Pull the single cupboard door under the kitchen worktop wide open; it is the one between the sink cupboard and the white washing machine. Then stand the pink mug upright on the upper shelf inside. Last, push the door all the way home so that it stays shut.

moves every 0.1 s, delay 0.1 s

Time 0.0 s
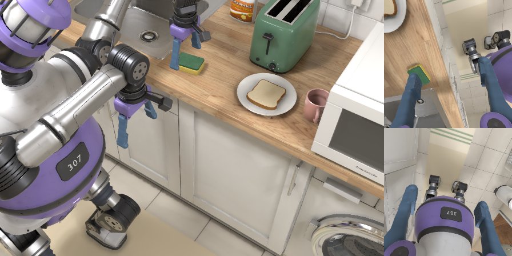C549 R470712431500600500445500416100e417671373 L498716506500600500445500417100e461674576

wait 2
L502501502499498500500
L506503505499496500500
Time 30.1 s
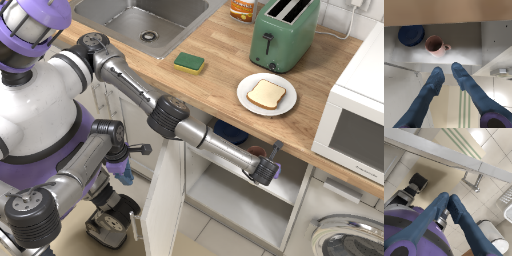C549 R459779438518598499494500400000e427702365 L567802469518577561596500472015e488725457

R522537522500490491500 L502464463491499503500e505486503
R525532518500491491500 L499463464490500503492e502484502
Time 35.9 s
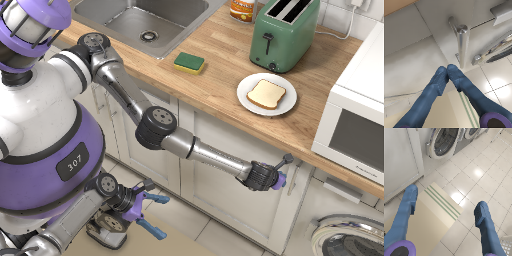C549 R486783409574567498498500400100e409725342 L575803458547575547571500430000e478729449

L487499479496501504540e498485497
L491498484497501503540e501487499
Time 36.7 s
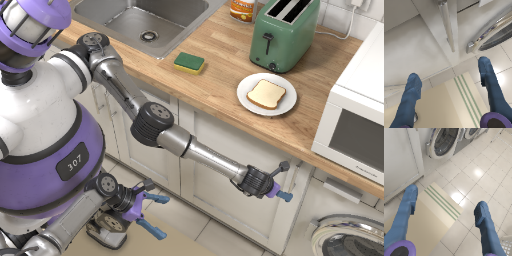C549 R486783410574567498498500400100e409725342 L571802451544579543570500429100e477724447

hold
hold
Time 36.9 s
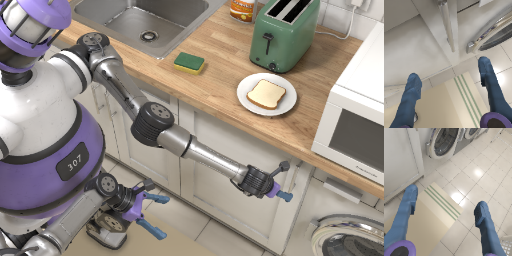C549 R486783410574567498498500400100e409725342 L571802451544579543570500429100e477724448

hold
hold
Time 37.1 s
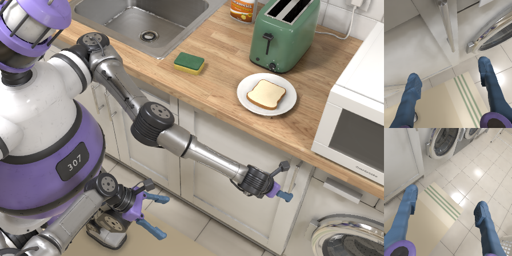C549 R486783410574567498498500400100e409725342 L571802451544579543570500429100e477724448

hold
hold
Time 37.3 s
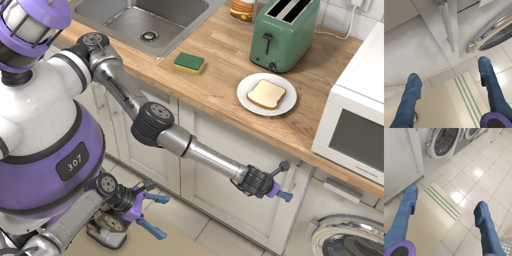C549 R486783410574567498498500400100e409725342 L571802451544579543570500429100e477724448

done
